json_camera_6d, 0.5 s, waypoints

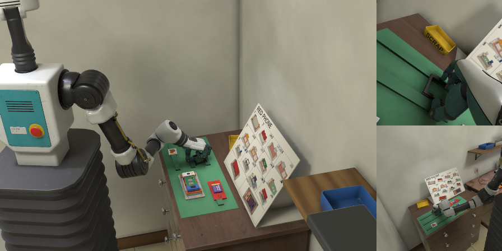R 49 145 2085, 19 83 53, 95 -29 11, 27, tips 16 17 107, 16 75 108, 6 44 74, -10 40 66, -21 39 59. Base. Camera 1196, -5 -86 -51
{"arm": {"position": [0.049, 0.145, 2.085], "rotation": [-0.248, -0.482, 0.840, 0.950, -0.293, 0.112], "gripper": 0.027, "thumb": [0.016, 0.017, 0.107], "index": [0.016, 0.075, 0.108], "middle": [0.006, 0.044, 0.074], "ring": [-0.010, 0.040, 0.066], "little": [-0.021, 0.039, 0.059]}, "base": [0.000, 0.000, 0.000]}

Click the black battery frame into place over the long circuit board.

{"arm": {"position": [0.049, 0.145, 2.085], "rotation": [-0.257, -0.474, 0.842, 0.947, -0.295, 0.123], "gripper": 0.011, "thumb": [0.016, 0.024, 0.106], "index": [0.017, 0.070, 0.106], "middle": [0.007, 0.044, 0.069], "ring": [-0.010, 0.040, 0.061], "little": [-0.021, 0.039, 0.056]}, "base": [0.000, 0.000, 0.000]}
